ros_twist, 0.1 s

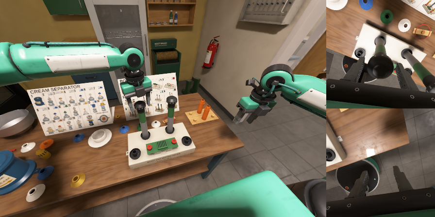R 354 -453 248, 0 0 -100, -17 -99 0, 54. L 520 -21 297, 0 0 -100, 26 -97 0, 68. Base. Head -15 42. Camera 135 -24 616, 72 -19 -67, -26 -97 0

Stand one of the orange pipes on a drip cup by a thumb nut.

right_twist: {linear: {x: 0.175, y: -0.008, z: -0.054}, angular: {x: 0.00, y: 0.00, z: -0.08}}
right_gripper: {position: 0.054}
left_twist: {linear: {x: 0.002, y: 0.021, z: 0.120}, angular: {x: 0.00, y: 0.00, z: 0.00}}
left_gripper: {position: 0.068}
cmd_vel: {linear: {x: 0.000, y: 0.000}, angular: {z: 0.00}}
head: {pan: 0.00, tilt: 0.00}
